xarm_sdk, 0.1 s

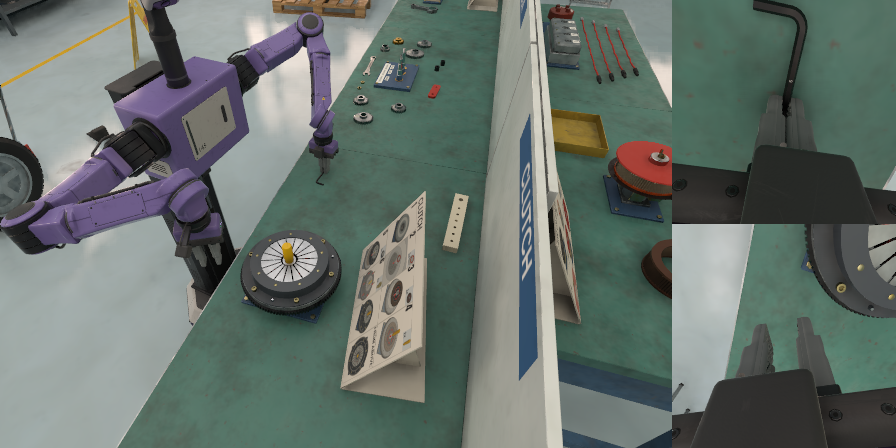R 400 -369 211, -1 0 -100, 81 59 0, 24. L 366 258 12, 0 0 -100, -100 -1 0, 5. Base. Camera 936 -745 927, -32 61 -73, 90 44 -2
right.set_servo_cartesian([400.4, -369.5, 210.9, -179.8, -0.3, 126.3])
right.set_gripper_position(217)
left.set_servo_cartesian([366.3, 258.0, 12.1, -180.0, -0.2, -89.4])
left.set_gripper_position(49)
base.move(0.0, 0.0, 0.0)

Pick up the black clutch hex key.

right.set_servo_cartesian([405.3, -365.6, 212.3, -181.4, -0.2, 127.5])
left.set_servo_cartesian([366.4, 258.0, 17.0, -179.9, -0.2, -89.4])
left.set_gripper_position(0)
base.move(-0.1, 0.0, 0.0)
